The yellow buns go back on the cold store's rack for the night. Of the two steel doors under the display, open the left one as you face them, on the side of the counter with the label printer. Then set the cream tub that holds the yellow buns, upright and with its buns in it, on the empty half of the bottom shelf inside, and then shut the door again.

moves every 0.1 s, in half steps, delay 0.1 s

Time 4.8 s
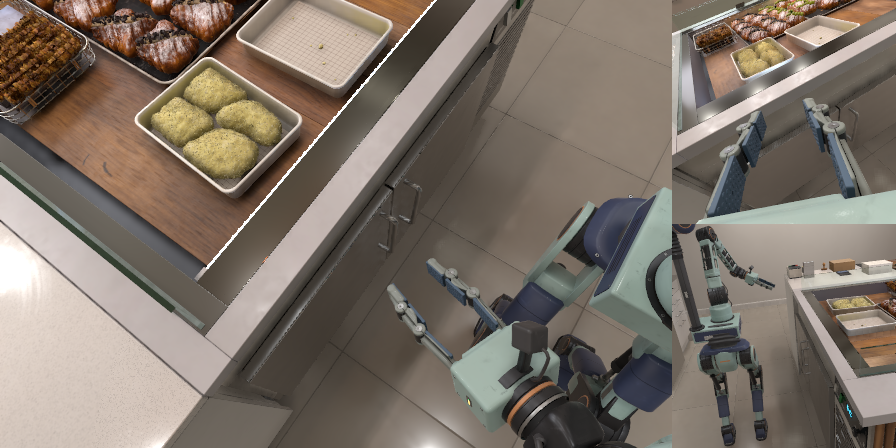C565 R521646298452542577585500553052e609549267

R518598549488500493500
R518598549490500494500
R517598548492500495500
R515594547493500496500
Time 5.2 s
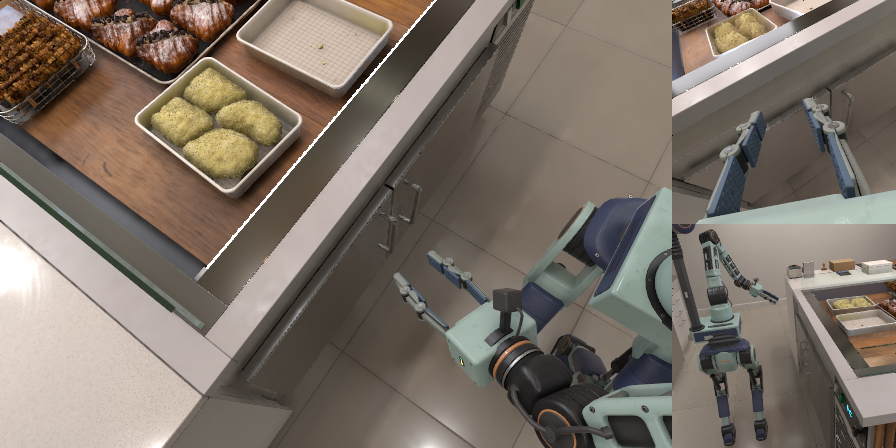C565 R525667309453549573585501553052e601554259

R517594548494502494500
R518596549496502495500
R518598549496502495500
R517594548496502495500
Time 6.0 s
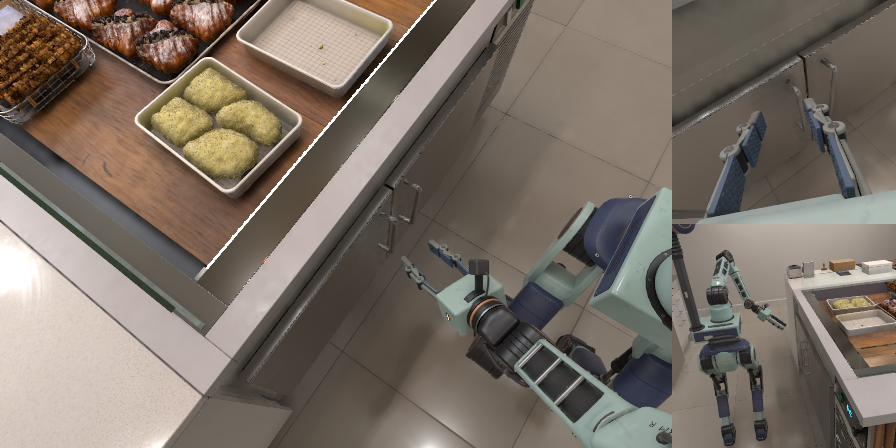C565 R531710331459555573586498550052e571590241

R506590554494502501500
R499580554
R493570552496502500500
R492548540
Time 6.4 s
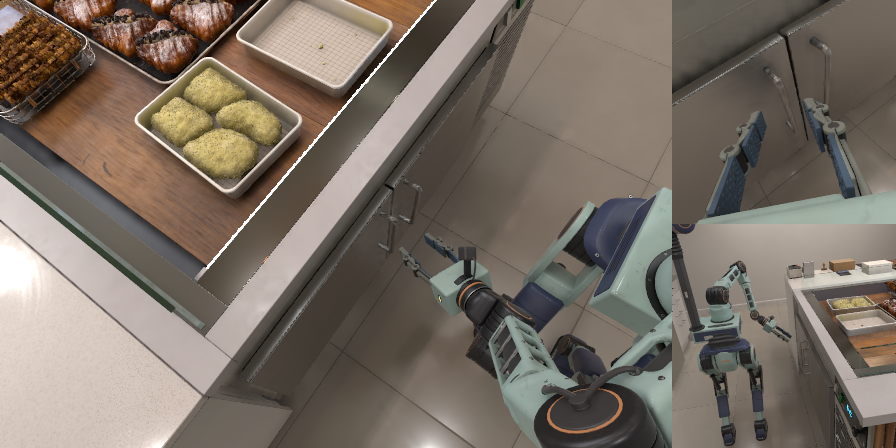C565 R531731345460557572587500549052e551614252

R491528525
R495512511
hold
R500500500
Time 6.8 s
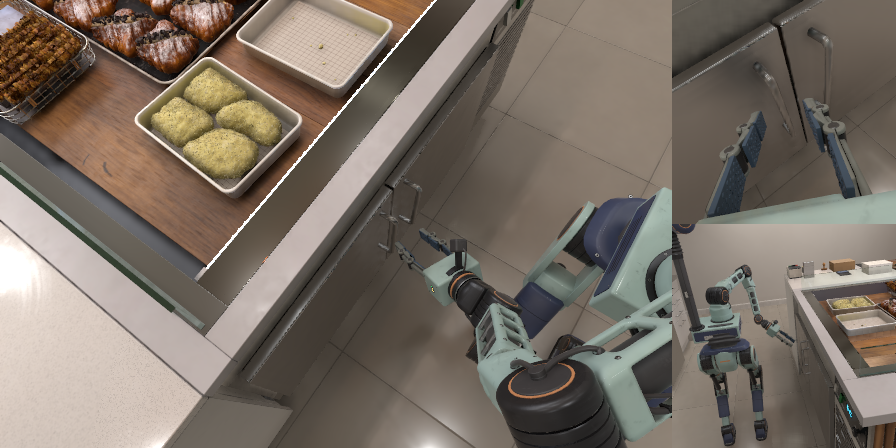C565 R530734349460557572587500549052e548618256

hold
hold
R496504507
R489510514e495514504
R483520523e489522514
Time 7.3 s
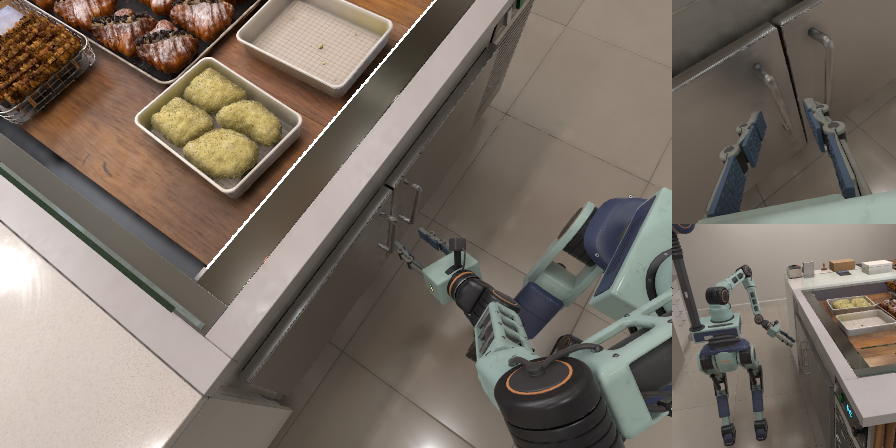C565 R530735350460557572587500549052e548618256

R479526529e483528527
R475528536e480530535
R475528536e481526533
R475526536e484528533
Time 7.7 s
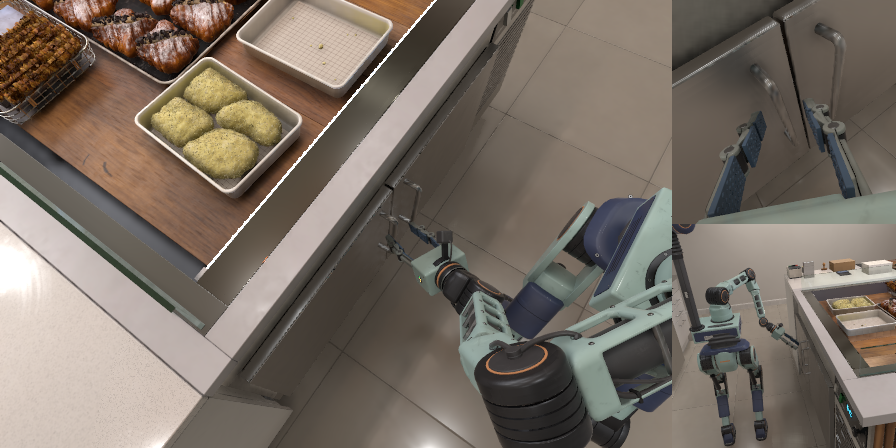C565 R525741356460557572587500549052e545624261

R477526533e486526529
R482520524e492524521
R488514516
R495506508
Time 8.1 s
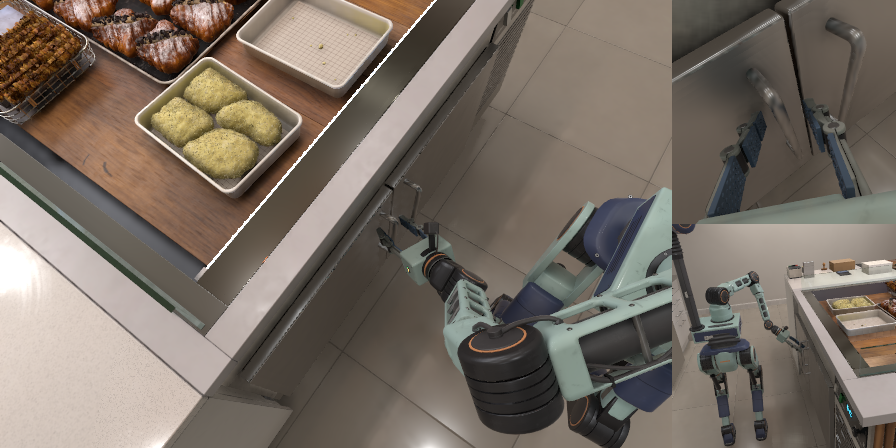C565 R520746363460557572587499549052e542630267

hold
hold
R498500503499502502460
R498500503499502502460
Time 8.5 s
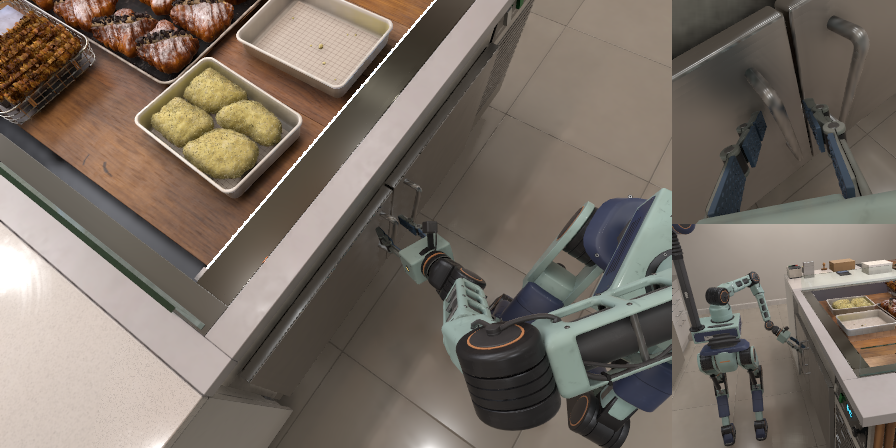C565 R520746363460558571587500549051e542630268

R498500503500500500460
R500500500500500500460
R501498498500500500469
hold
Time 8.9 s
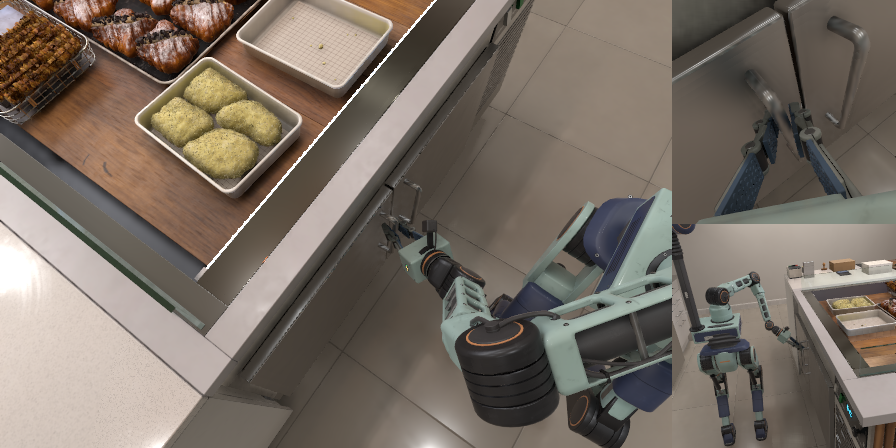C565 R520746364460558571587500549013e541630269

hold
hold
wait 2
R506500494502502501500
R512500489502504501500
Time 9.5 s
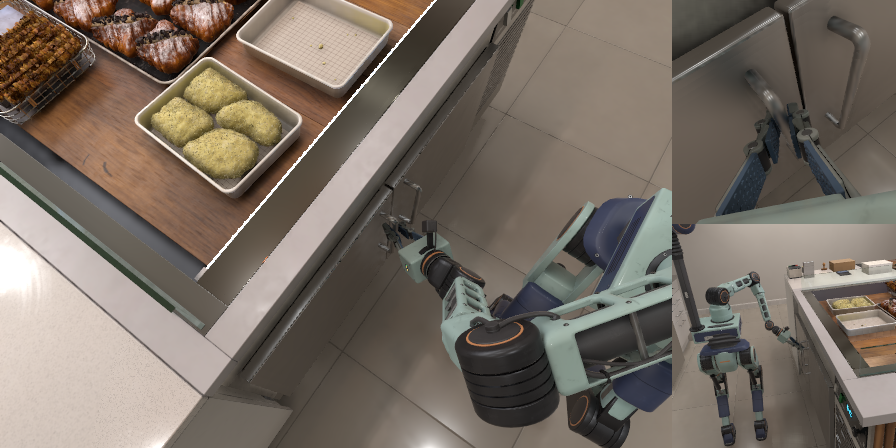C565 R520746364460558571587500549012e541630269

R518500483500506500500
R527500477498508499500
R539498465498510499500
R543498458498512499500
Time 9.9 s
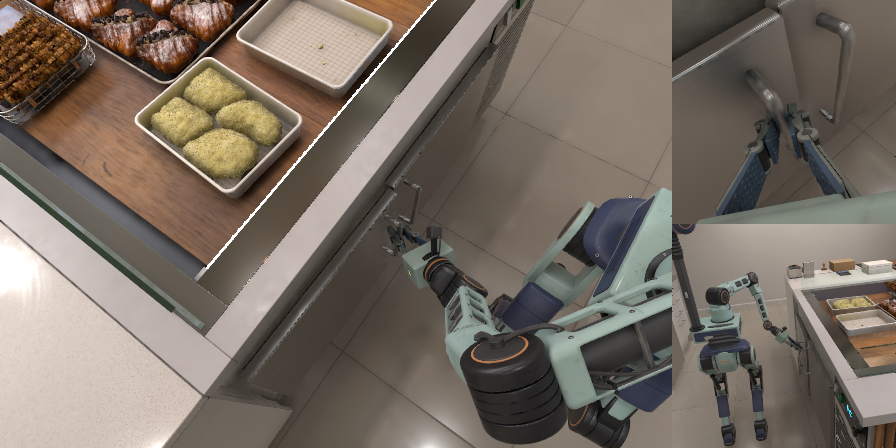C565 R524746359464557574590500543012e544631263

R550498451498516499500
R552498443500518500500
R555496435500520500500
R555496431500520500500
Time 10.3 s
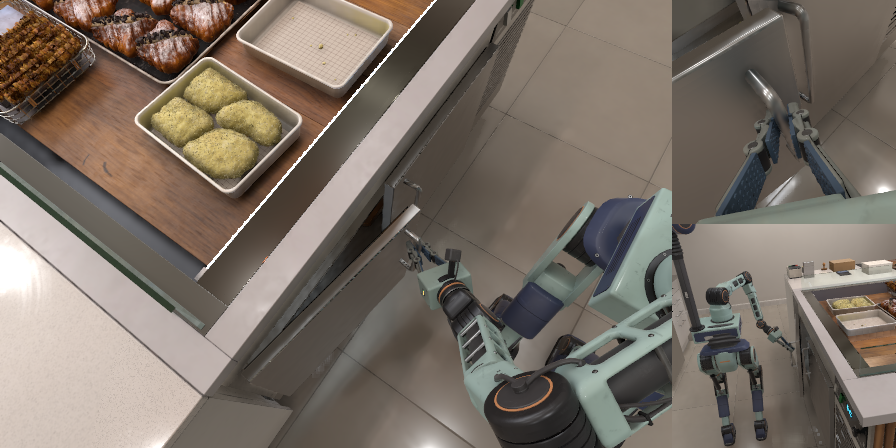C565 R534747349474557578595500532012e548629254

R552496429500520500500
R548494428498520499500
R544494426498520499500
R538494429500518500500
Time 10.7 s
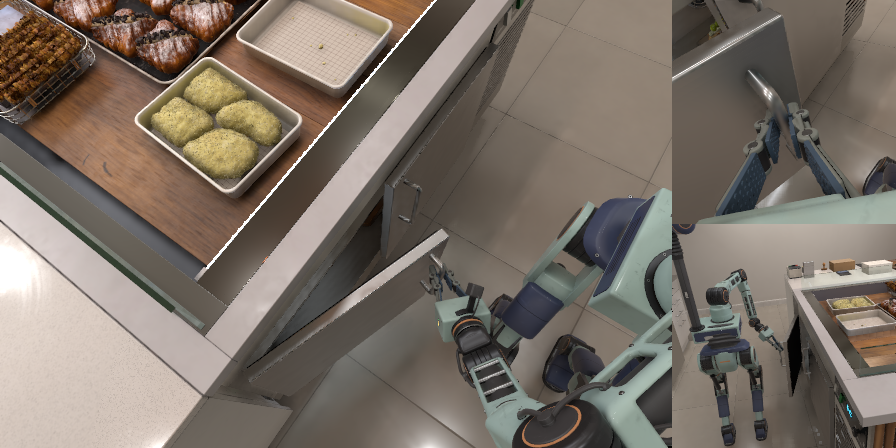C565 R546747332487557581599500516012e554624246

R532494430500518500500
R525492442500514500500e494478513
R515492457500510500500e495484511
R509492470500508500500
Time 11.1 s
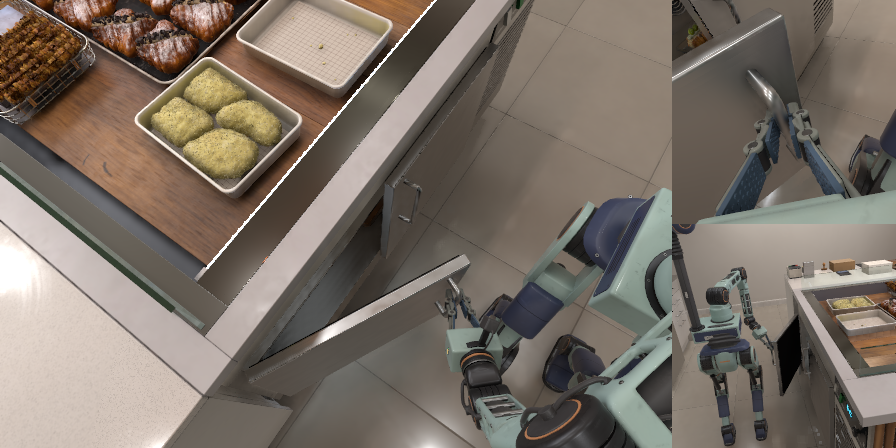C565 R553747318497557582600500503012e553620247

R507492478500506500500
R505492482500504500500
R502492485500504500500
R500492488
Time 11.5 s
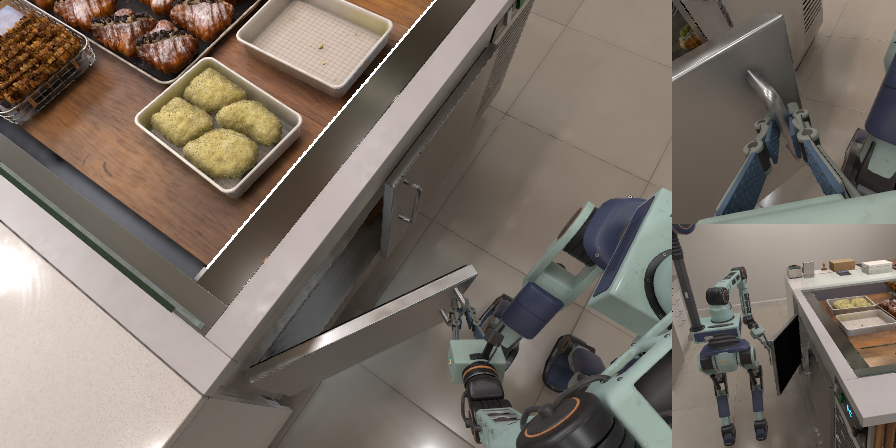C565 R555747313501557582600500498012e553619248

R501492491
hold
hold
R502492489498502499528
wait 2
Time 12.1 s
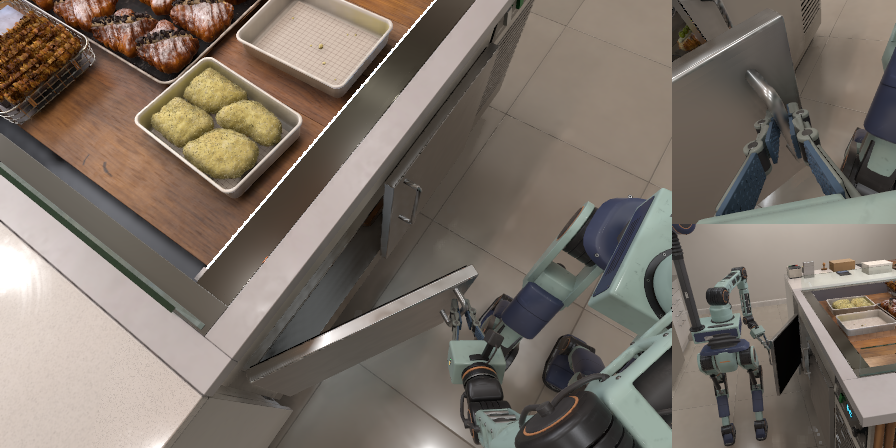C565 R555746313502557582600500497017e553618248

R498502499
hold
hold
R500496493
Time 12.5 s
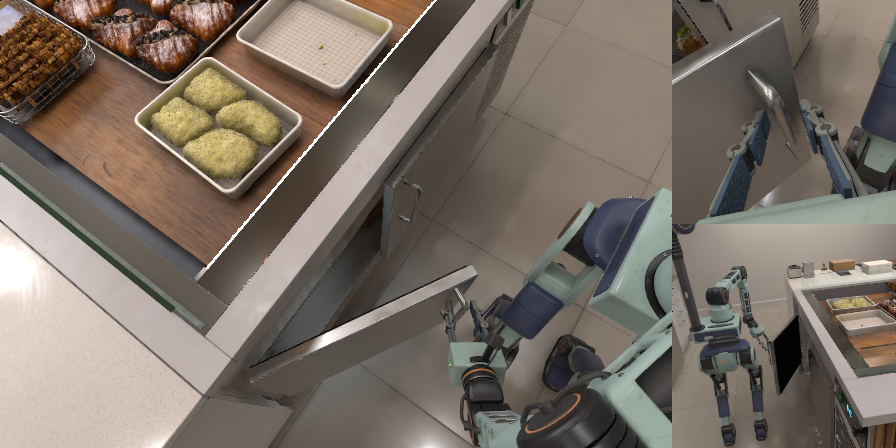C565 R555746312503557582600500497041e553618249

R499488483
R499478471
R500470460
R495458452501502506500
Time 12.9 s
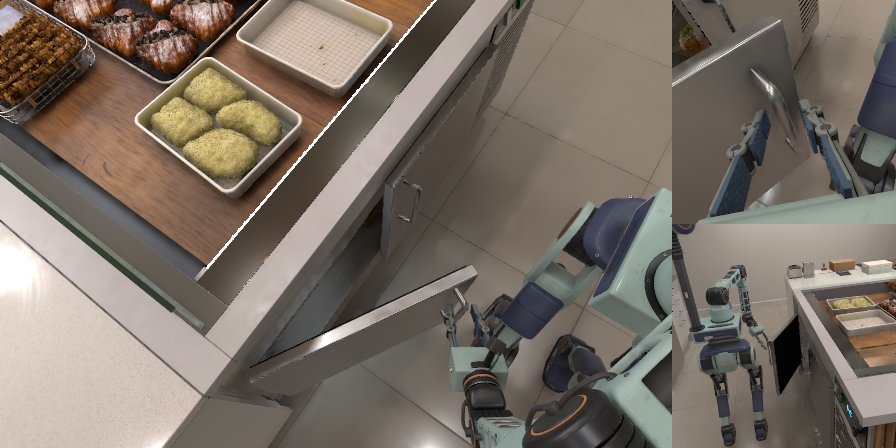C565 R555744309502558582600500497041e554615248

R486444451501508517500
R476428463500518533500
R465416480500526549500
R455410496498532560500e539414506
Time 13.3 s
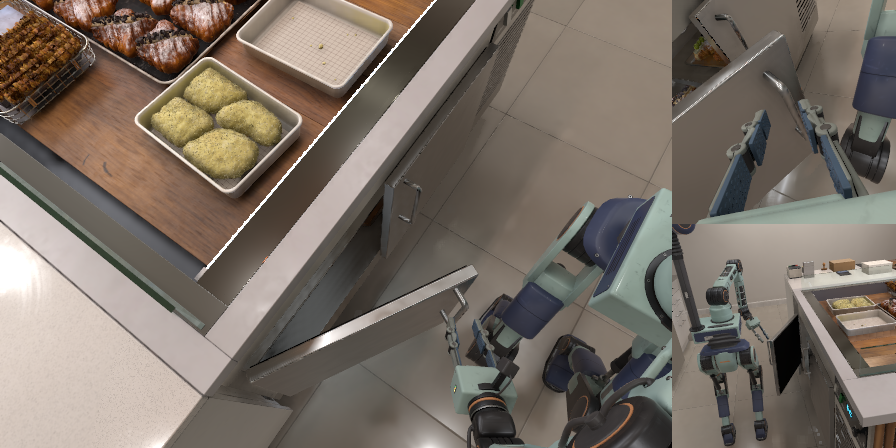C565 R552731299500558581599514490041e560603246

R450408508497536564500
R447412524494536565500
R446416530493536567500
R445416534492536566500
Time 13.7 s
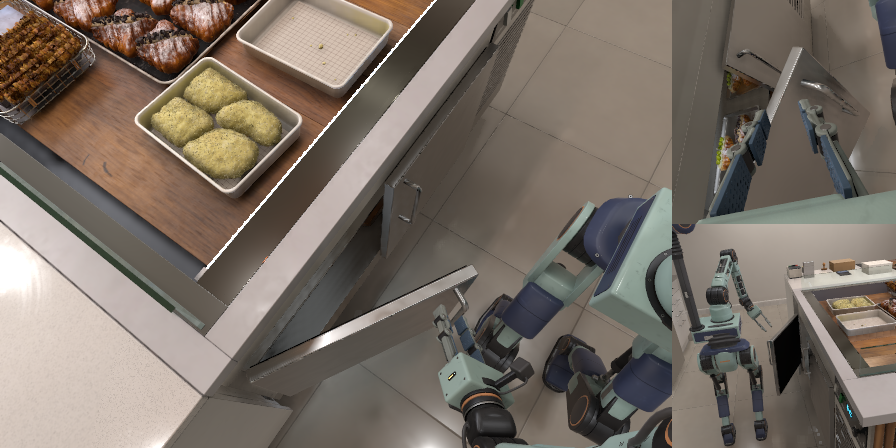C565 R540709301492560580571559463041e571581249

R448418538490536565500
R447420540487536565500
R446420541484538566500
R444420543483538565500
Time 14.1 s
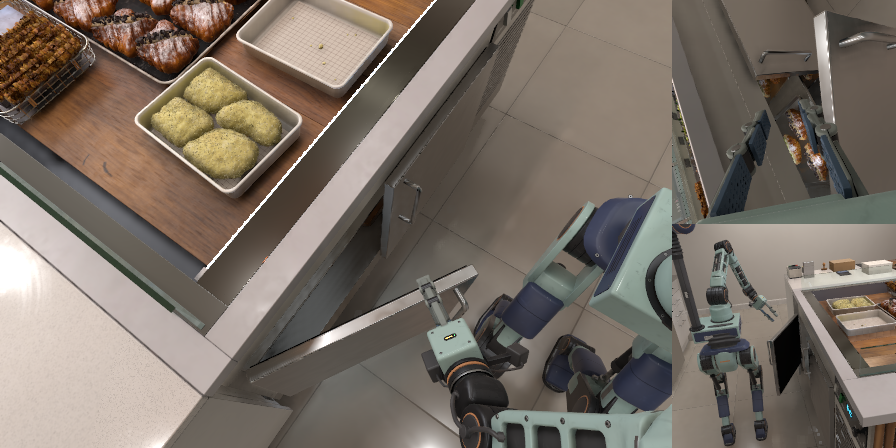C565 R530693308485561578530578444041e578571254

R445422546481538564500
R445426546479538563500
R443432545477538559500
R442438546475538558500
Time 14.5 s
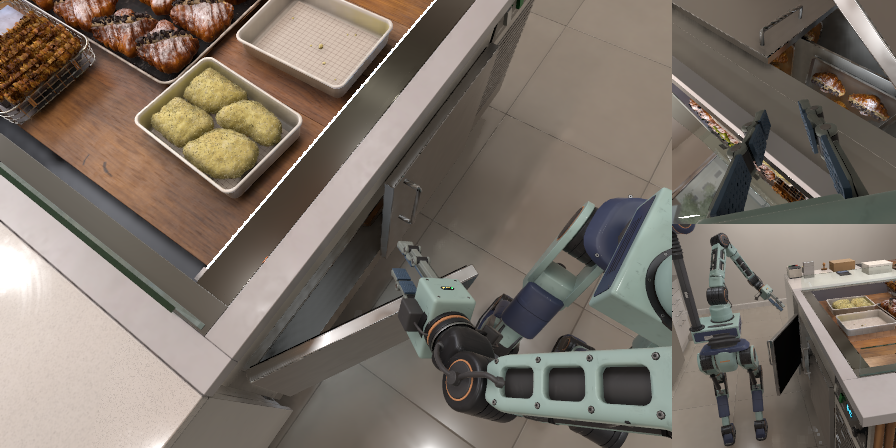C565 R516674319476564573468566432041e587558264

R441440553473540558500
R441446553469540556500e507480542
R439452556468542555500e499484542
R439460556467542552500
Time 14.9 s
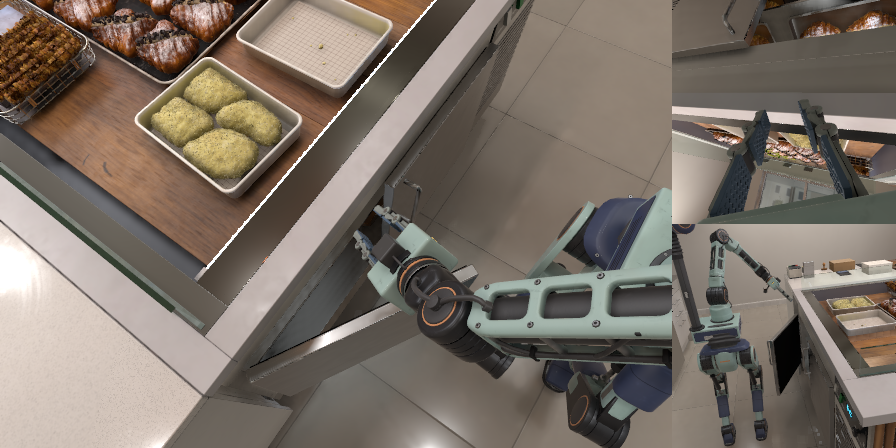C565 R505662329470568567430533436041e589555271

R438466558465542549500
R438474558463542548500
R438480560462544545500
R437486562459544543500
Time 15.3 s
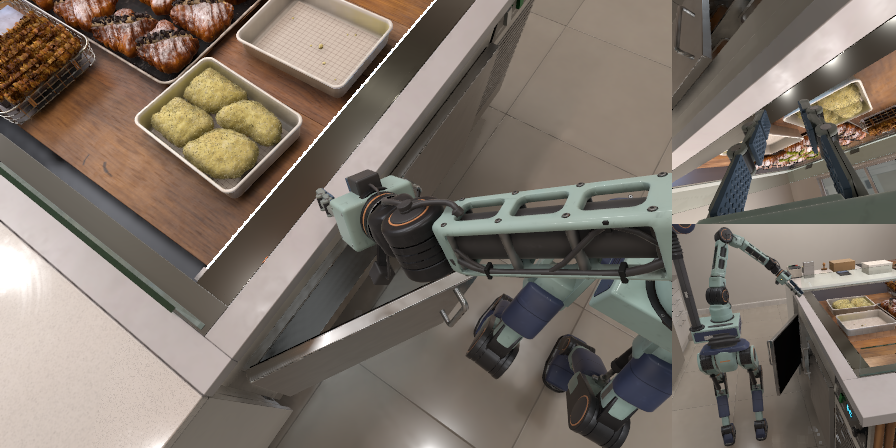C565 R490654344463573558408481465041e584554281

R439492563458544537500
R439496563457546534500
R440500561456544529500
R443506561456544522500
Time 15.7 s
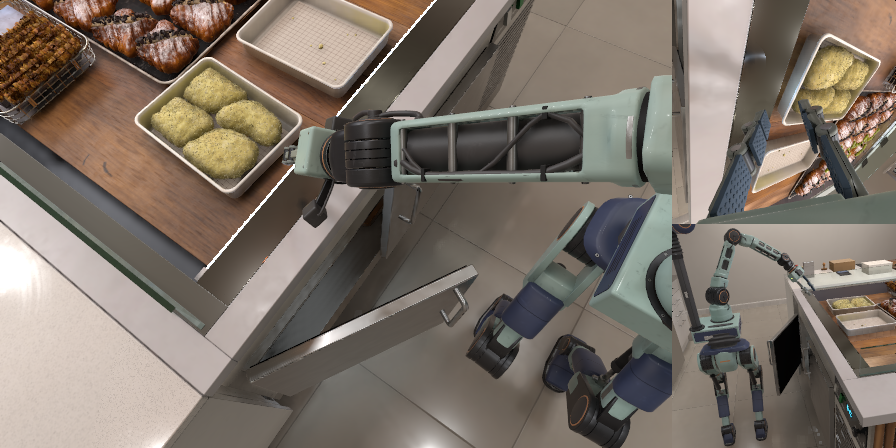C565 R478653357461578548411454503041e577557292

R448512560457542516500
R454520551461536506500e450550579
R461524544465530499500
R473526532474522496500
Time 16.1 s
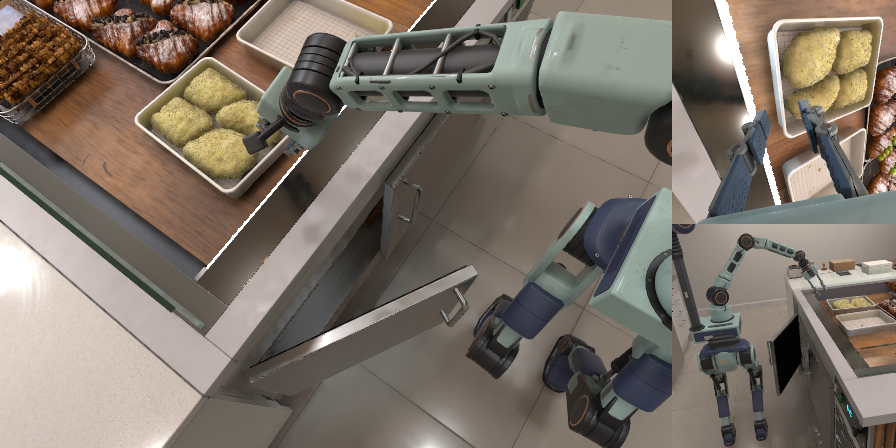C565 R466656371466589531426454549041e563569312

R482522517484512495500
R490514508492504497500
hold
hold
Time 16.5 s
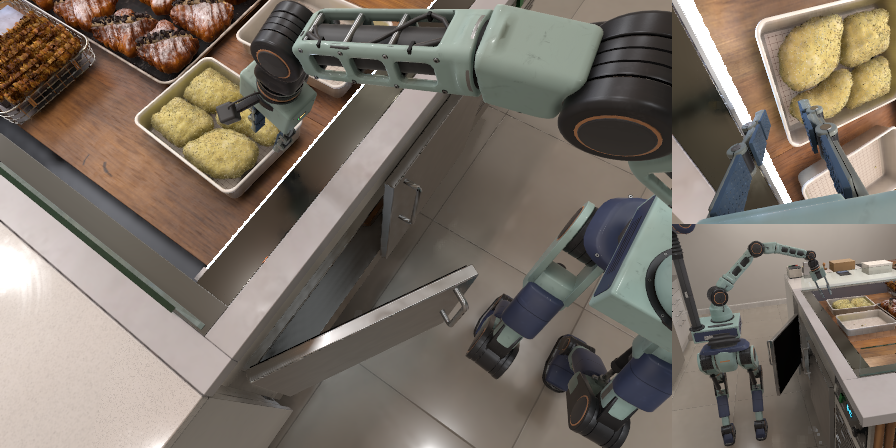C565 R462660375471593524429463560041e559576317

hold
R499508502498500496479
R497518505494500494500
R492530509492498490500
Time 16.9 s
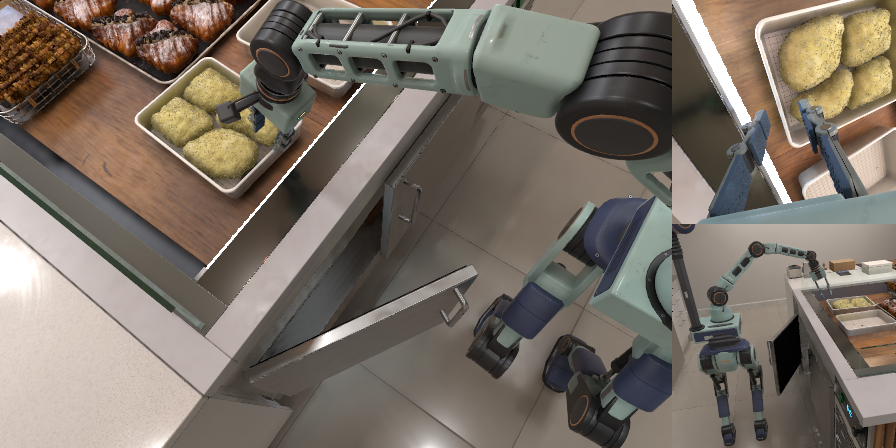C565 R462660375472593523429464560041e558577318

R490536508490498486500
R489544510489498488500
R490544508493500493500
R493538507498500496500
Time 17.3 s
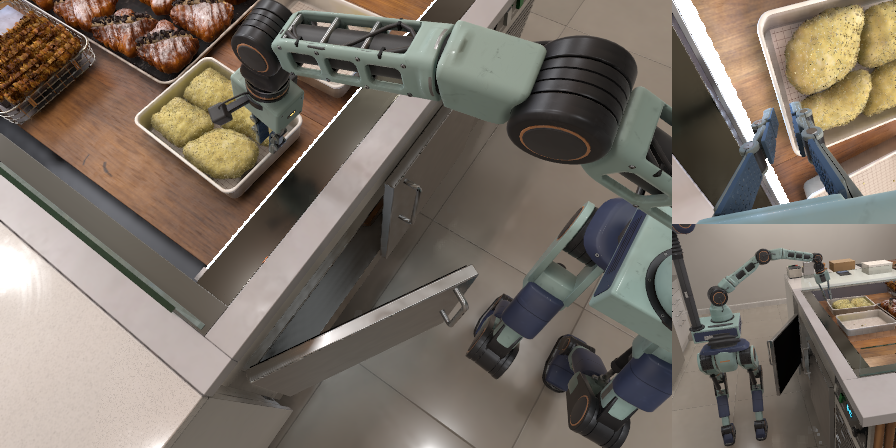C565 R460669376480597516425474561020e552589325

R493536503
R495536504498500499500
R494534506
R493534507498500499500
